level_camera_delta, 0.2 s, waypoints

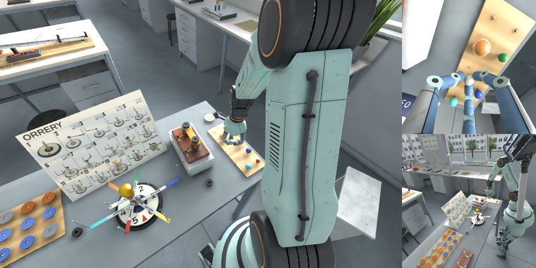R 138 616 456, 1 100 0, 90 -1 45, 17, tips 0 -17 147, 14 8 147, -14 8 147. Base. Camera 1540, 0 78 63, 100 0 0

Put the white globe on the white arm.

R491470494500496500485t500503499i495497498m504497498
